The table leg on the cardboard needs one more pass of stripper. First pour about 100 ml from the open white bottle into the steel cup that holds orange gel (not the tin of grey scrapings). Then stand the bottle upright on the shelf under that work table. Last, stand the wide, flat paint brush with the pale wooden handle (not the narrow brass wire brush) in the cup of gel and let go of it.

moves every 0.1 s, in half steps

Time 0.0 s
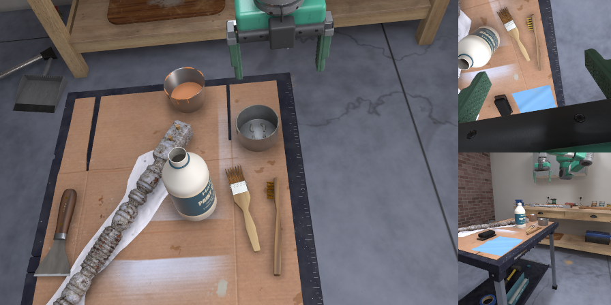C558 R506620358500600500600500504110e577575406

hold
R498502499504498502500
R496504500509492505500
R493506501516486508500
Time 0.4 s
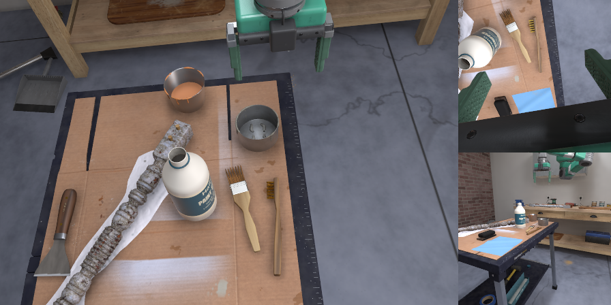C558 R506621358498600504600502507110e577575406

R490510502521482511500
R488512501525478513500
R487512500527476514500
R485510499528476515500
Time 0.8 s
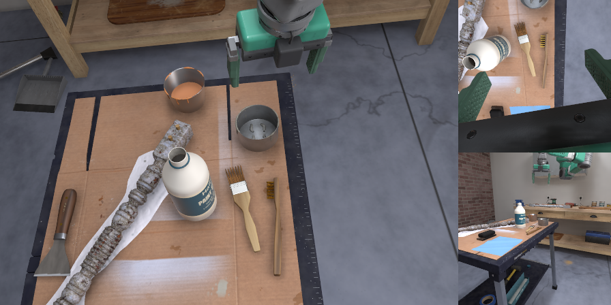C558 R503623358488597519597508522110e575580404

R485510499527476517500
R486512497529476517500
R488510498528476515500
R486510497528476515500e494526495
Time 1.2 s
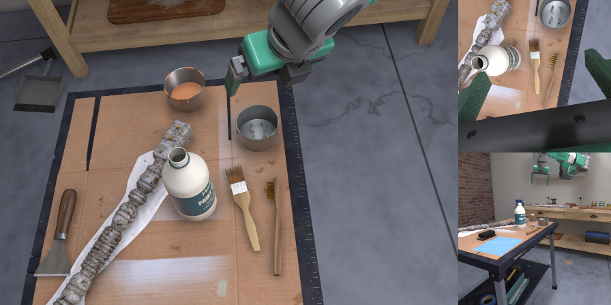C558 R501625358474590534591512539110e573586402

R485510499528476515500e496526495
R485510499527474517500
R484510496527476517500
R484508496527476517500
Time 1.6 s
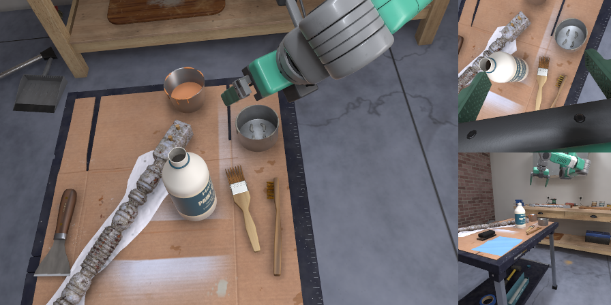C558 R498626358460581543583512554110e573592401

R485508494530476516500
R487508495530474516500
R485508494528474515500
R485508494527476517500
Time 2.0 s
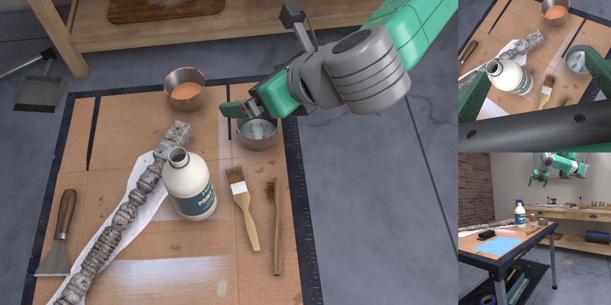C558 R495628357443565550570508571110e572599401

R485506494527476517500
R488506494528476515500e503532506
R488506494527478514500e506528510
R489506494521482511500
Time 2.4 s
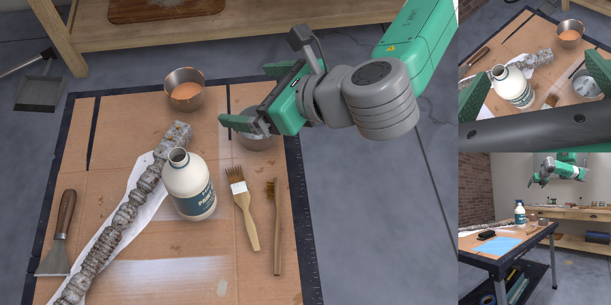C558 R492629355429549551558500581110e572606403

R491502495515486510500
R495502497509492505500
hold
hold
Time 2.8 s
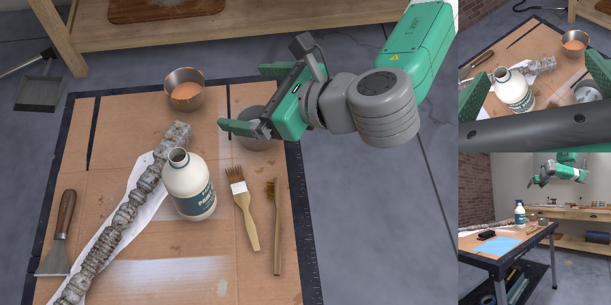C558 R491630355426545550554497584110e573609404

hold
R497518494500496500500
R491538486498492499500
R485564477498490499500
R480580469496488498500
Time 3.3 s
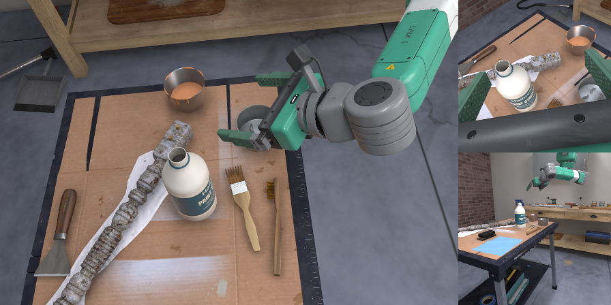C558 R490636353424545546551498586110e572612404

R478594464496484498500e479536498
R476598463496482495500e479534498
R476600463496482495500e474536498
R473602466496484495500e468540497
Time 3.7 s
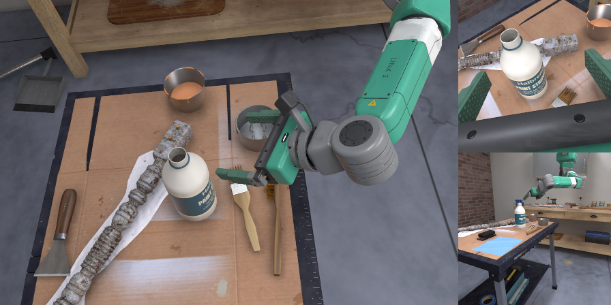C558 R486654345420547537542499591110e567619403

R467602472495486497500e465540498
R460600481496488498500e464540499
R454588494496490498500
R453574505
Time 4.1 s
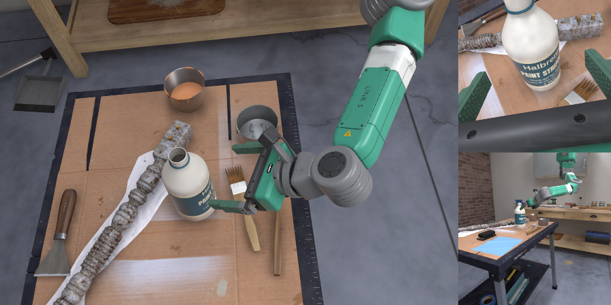C558 R480671342418549531535500594110e559627402

R460554508
R469536508
R484518505
hold
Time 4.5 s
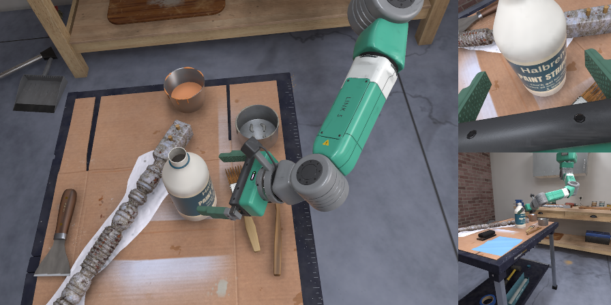C558 R472681343418549529534500594110e555631403

hold
hold
hold
R487508504
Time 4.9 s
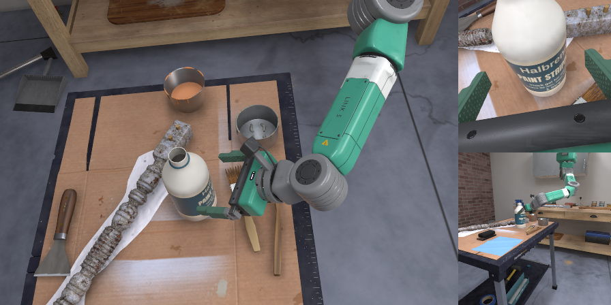C558 R472681343418550529533501594110e555631403

R472516510
R456526515
R451532517501500498500
R448534518
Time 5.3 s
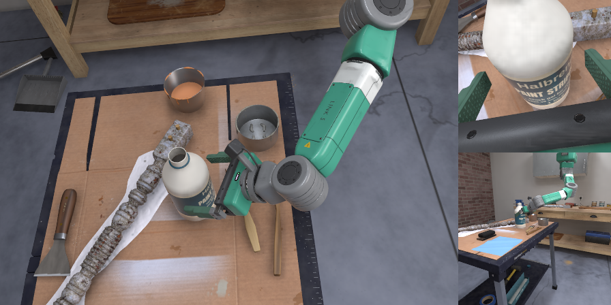C558 R464686346418550529534500594110e552634403

R450532519e478510500
R459526517
R469518511
R484510505
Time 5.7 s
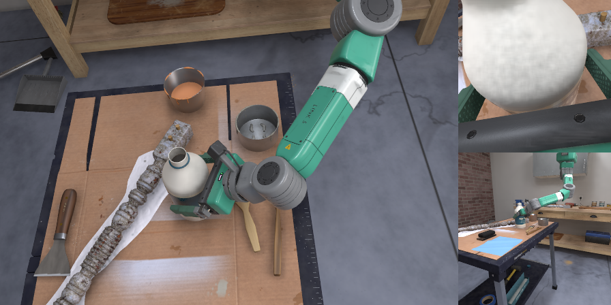C558 R456691349419550529534500594110e548636402

hold
hold
R500500500500498500460
R500500500500500500460
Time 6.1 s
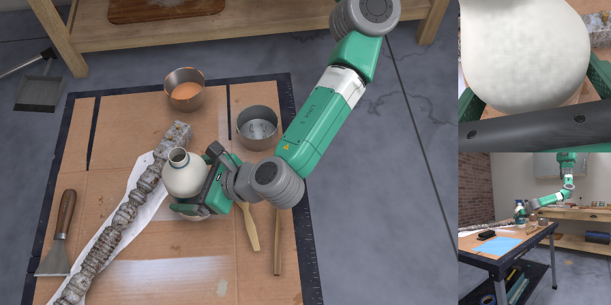C558 R456691349418550529533500594092e547636402

R499500502500500500460
R500500500500500500490
R500496500500500500490
R500478500500500500490
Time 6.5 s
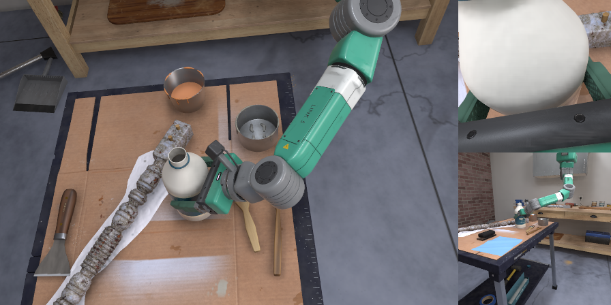C558 R456691349418550529533500594090e548636403

R500454500
R501428498
R502416496e530464491
R501424498
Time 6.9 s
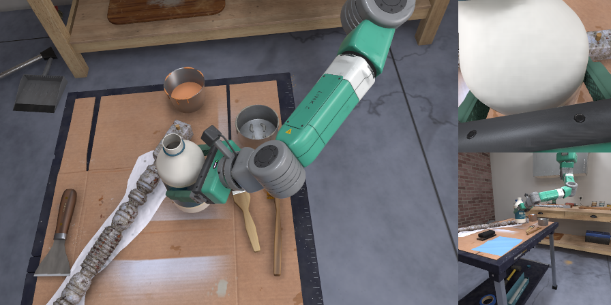C558 R456678349419550529533500594090e552632402

R499442497
R500468500
hold
hold
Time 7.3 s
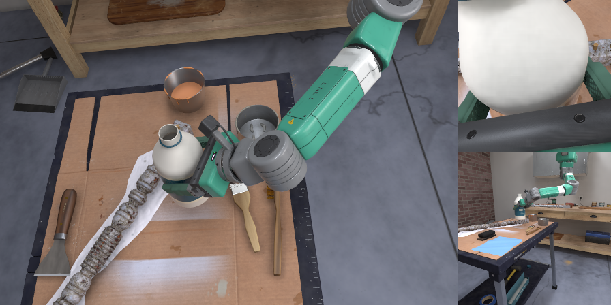C558 R456672349418550529533500594090e554629401

hold
R494496512495500502500
R488494528485500503500
R482494547477498506500
R478492559469498508500e552518538
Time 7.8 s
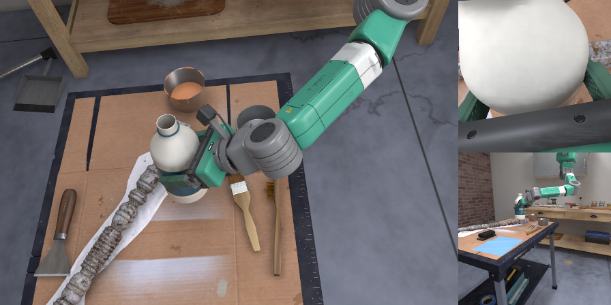C558 R454672353418551524533509594090e559631404

R474490568465500511500e553516541
R473488569463500510500
R472488571463500510500
R473488574461498509500
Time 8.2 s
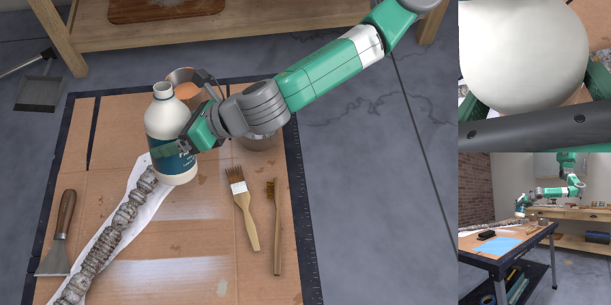C558 R450671365415551512531531590090e568634412

R472488576461500509500
R471488573463500510500
R472488571463500510500e523506525
R474490568462500512500e517516527
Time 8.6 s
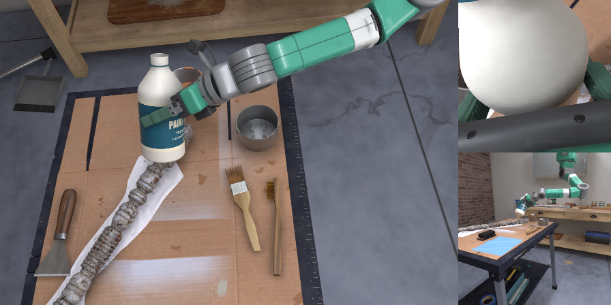C558 R443669380411546497527557578090e574636418

R478496559460500511500e511530535
R481504544461500509500e503548547
R488512528461500509500
R494520512461500509500
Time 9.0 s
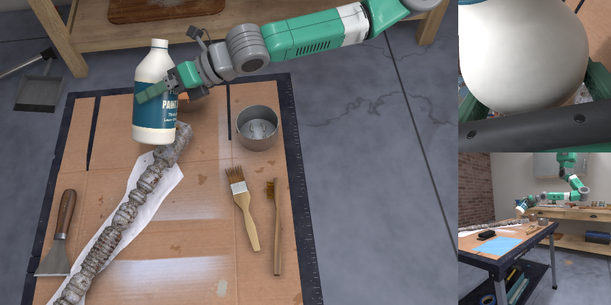C558 R440669389409539487523575562090e575643426

R498526504461502509500
R500528500461500509500
R499530497461500509500
R499530497461500509500
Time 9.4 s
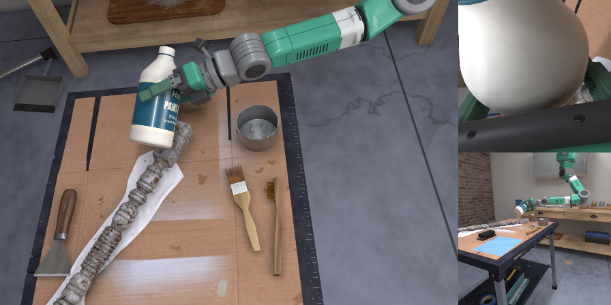C558 R439675390406527477517591538090e575649433

R500528496460500508500
R501524498460500508500
R502516501462500507500
R499506502461500509500
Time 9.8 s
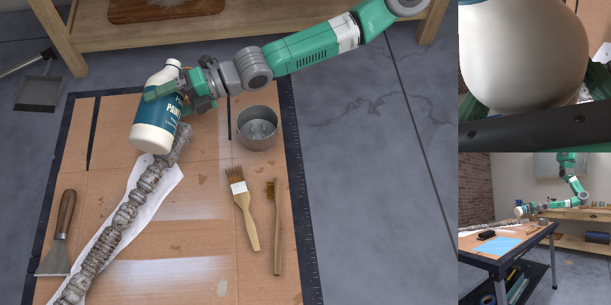C558 R439680390405515472512599513090e574652436

R499492502464500508500
R501484503467500508500
R501480503475500505500
R501482503482500504500
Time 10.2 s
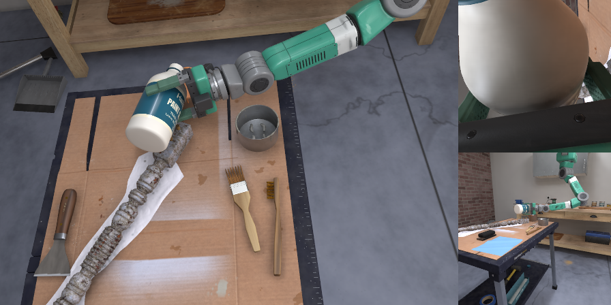C558 R440678390405504470507599491090e573654439

R499488502489500503500
hold
R500498500
hold
